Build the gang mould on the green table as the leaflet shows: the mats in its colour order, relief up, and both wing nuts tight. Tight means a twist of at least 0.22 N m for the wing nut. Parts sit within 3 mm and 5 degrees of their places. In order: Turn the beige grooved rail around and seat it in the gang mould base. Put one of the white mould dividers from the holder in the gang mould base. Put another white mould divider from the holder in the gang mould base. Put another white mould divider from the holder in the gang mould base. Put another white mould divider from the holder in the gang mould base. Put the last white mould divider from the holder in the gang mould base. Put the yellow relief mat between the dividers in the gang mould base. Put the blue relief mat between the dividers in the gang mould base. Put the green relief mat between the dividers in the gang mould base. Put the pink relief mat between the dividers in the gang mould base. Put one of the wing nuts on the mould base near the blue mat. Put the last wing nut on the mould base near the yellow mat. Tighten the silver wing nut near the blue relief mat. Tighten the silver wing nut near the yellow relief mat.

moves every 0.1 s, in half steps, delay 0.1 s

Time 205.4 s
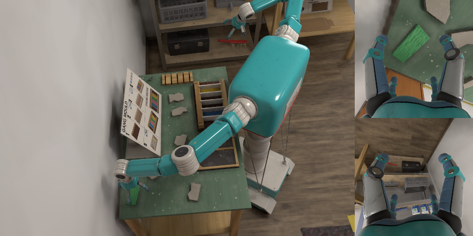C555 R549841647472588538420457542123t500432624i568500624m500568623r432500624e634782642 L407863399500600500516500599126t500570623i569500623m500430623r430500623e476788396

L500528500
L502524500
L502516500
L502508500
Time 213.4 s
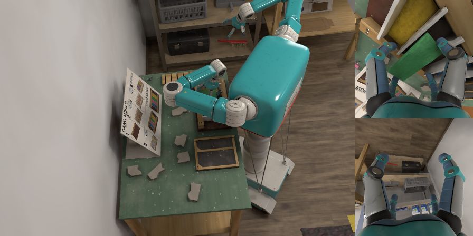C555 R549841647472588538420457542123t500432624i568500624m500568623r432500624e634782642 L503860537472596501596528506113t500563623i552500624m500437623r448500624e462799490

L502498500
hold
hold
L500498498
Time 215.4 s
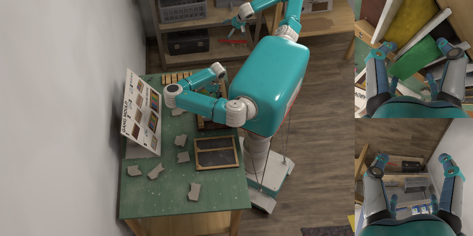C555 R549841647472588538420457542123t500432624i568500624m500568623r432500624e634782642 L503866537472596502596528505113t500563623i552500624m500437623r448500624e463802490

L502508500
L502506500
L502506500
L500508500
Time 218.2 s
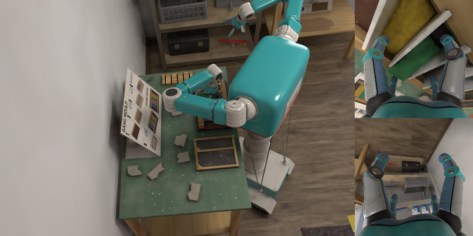C555 R549841647472588538420457542123t500432624i568500624m500568623r432500624e634782642 L503868537486599501599514505124t500569623i567500624m500432623r433500624e460805484

L508488500500500477500
L516494500500500484500
L523498500499500488500
L525498500500500492500
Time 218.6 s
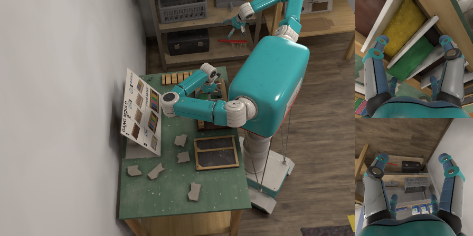C555 R549841647472588538420457542123t500432624i568500624m500568623r432500624e634782642 L506867537501600501600499504124t500569623i568500623m500431623r433500624e459807481

L523498500
L523498500501500496500
L518496499
L510496499
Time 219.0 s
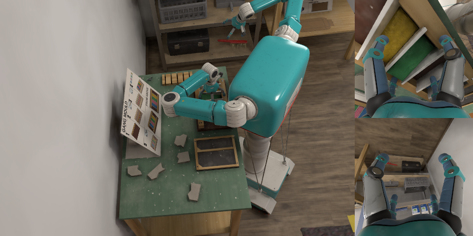C555 R549841647472588538420457542123t500432624i568500624m500568623r432500624e634782642 L511867537505600501600495504124t500569623i568500623m500431623r433500624e460808483

hold
hold
R486498485499498502500 L500478500
R467498467497496503500 L497456497
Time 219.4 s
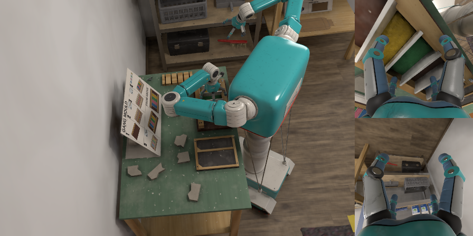C555 R549841647472588537420457542123t500432624i568500624m500568623r432500624e633783643 L511866537505600501600494504124t500569623i568500623m500431623r433500624e460807483

R448496451495492505500 L483450484501496504500
R437496440494490508500 L467456467500490508500
R434496434494490508500 L443464446501486512500
R439498439494492508500 L425474430502482516500
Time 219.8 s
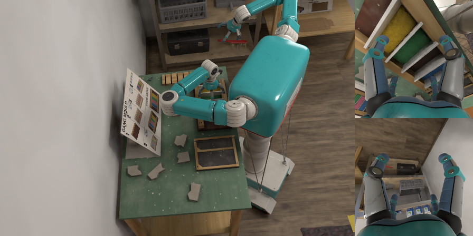C555 R537841636466588532420455539123t500432624i568500624m500568623r432500624e620793647 L506857532501600502600499509124t500569623i568500623m500431623r433500624e456800475

R453498452495494505500 L414478421504478517500
R469496469497496505500 L411478417504476517500
R485496483499498502500 L410478415504478517500
L410478415507478519500
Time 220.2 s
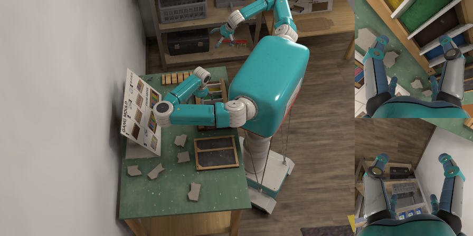C555 R527841627461588527420453538123t500432624i568500624m500568623r432500624e610798648 L487852515488599504596510525124t500569623i568500623m500431623r433500624e453794450

R502498500 L410478415507478519500
L410478415507478519500
L409478418509478518500
L409478418511478518500
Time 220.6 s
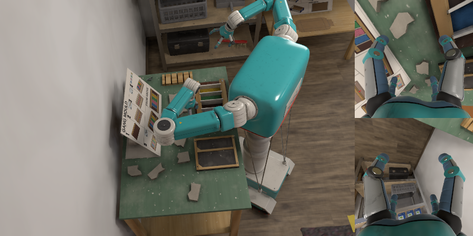C555 R527841627461588527420453538123t500432624i568500624m500568623r432500624e610798648 L464847495472596507587522543124t500569623i568500623m500431623r433500624e459787422

L411478417511478518500
L413478419511480518500
L422480429510482516500
L433482441509484512500
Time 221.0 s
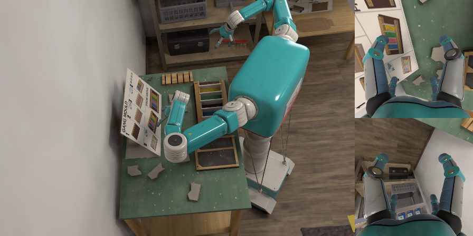C555 R527841627461588527420453538123t500432624i568500624m500568623r432500624e610798648 L447844479460591509578528556124t500569623i568500623m500431623r433500624e472779402

L452486457506488509500
L467490469504492507500
L483494484
hold
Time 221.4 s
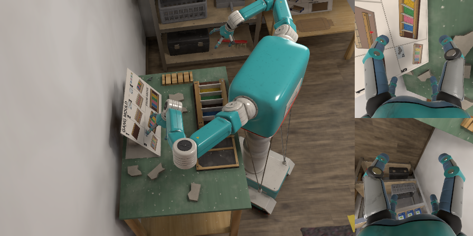C555 R527841627461588527420453538123t500432624i568500624m500568623r432500624e610798648 L437841471454588510571530563124t500569623i568500623m500431623r433500624e478776397

hold
hold
hold
hold
B500500503
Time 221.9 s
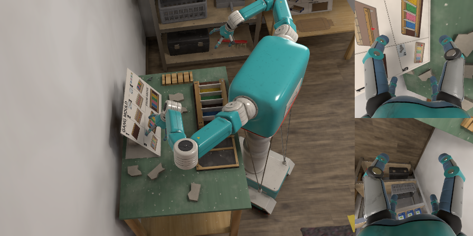C555 R527841627461588527420453538123t500432624i568500624m500568623r432500624e610798648 L437841471454588509571530563124t500569623i568500623m500431623r433500624e478776397

B500500509
B500500517
B500500524
R501496498 B500501529
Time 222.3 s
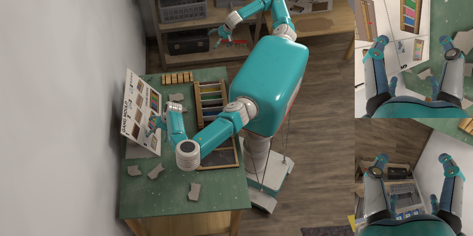C555 R523841625460588526419453534123t500432624i568500624m500568623r432500624e605798650 L439841466454588508569530566124t500569623i568500623m500431623r433500624e483776394

R500498498 L502498498 B500502535
B501503541
B501504546
B500505550
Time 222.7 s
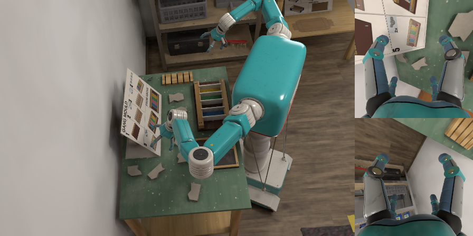C555 R510841619458588521415453525123t500432624i568500624m500568623r432500624e588798653 L445841451453588502561530574124t500569623i568500623m500431623r433500624e496776385

L502498498 B500506556
R500496498 B501508561
B501510564
B500511566
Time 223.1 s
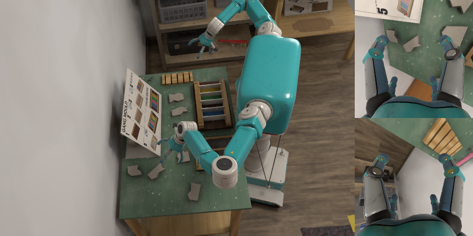C555 R490841606455588513412453509123t500432624i568500624m500568623r432500624e561798654 L457842429454588494546530583124t500569623i568500623m500431623r433500624e520776374

B499513567
B498515569
L500498498 B497518573
R499498498500498500500 B497520578
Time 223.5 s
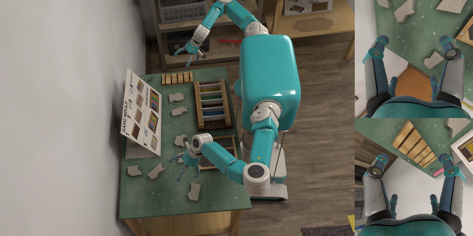C555 R470841587453588503412453490123t500432624i568500624m500568623r432500624e529798650 L475842407456588484527530591124t500569623i568500623m500431623r433500624e549776367

B497522581
B498525581
B499528582
B499530580
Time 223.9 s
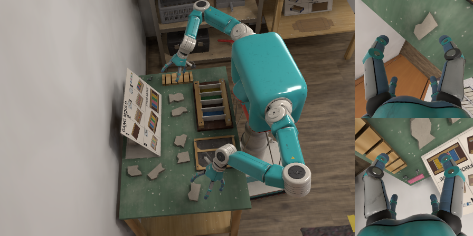C555 R452841560454588490418453467123t500432624i568500624m500568623r432500624e493798635 L503841387461588473503530595124t500569623i568500623m500431623r433500624e585776367

B500533578
L502496501 B501535584
R501498498 B503537586
B506540582
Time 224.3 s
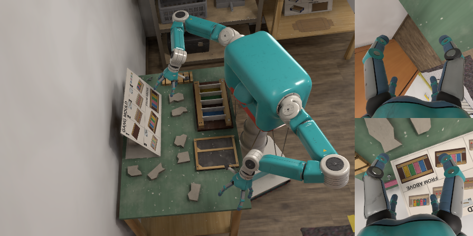C555 R443841530458588479429453448123t500432624i568500624m500568623r432500624e464798613 L536841376469588465479530593124t500569623i568500623m500431623r433500624e620776376

B508542572
B508543560
B507545556
L500496500 B506547551
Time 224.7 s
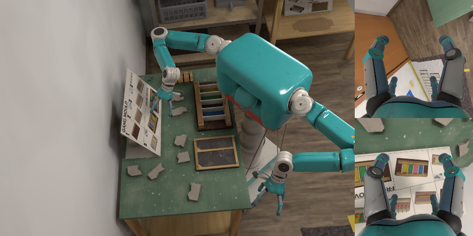C555 R439841497464588469444453432123t500432624i568500624m500568623r432500624e439798582 L567841370479588458457530585124t500569623i568500623m500431623r433500624e648775392

B506549547
B505551544
R501498502 B504553539
B503554533
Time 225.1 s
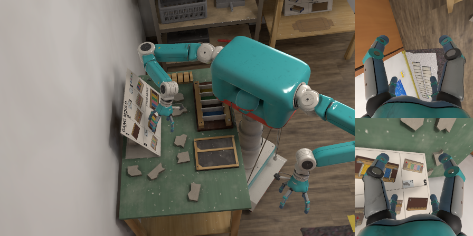C555 R441841471470588463458453422123t500432624i568500624m500568623r432500624e425798556 L591841371487588455442530575124t500569623i568500623m500431623r433500624e667776408

B503556527
B503558523
B502559518
R500498502500502500500 L498498500 B501560511
